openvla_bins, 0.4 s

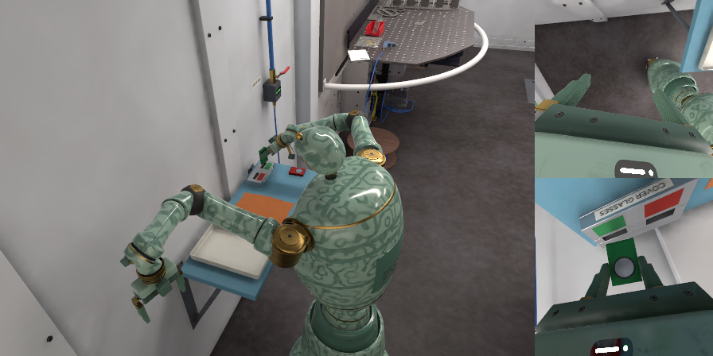R -9 -118 1930, -61 40 69, -48 50 -72, 49. L -278 335 1063, 7 78 62, 65 -51 57, 110. Base. Camera 2017, -6 -78 -62

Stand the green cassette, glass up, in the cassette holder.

124 129 133 149 107 128 91 128 128 128 128 128 128 255 128 128 128
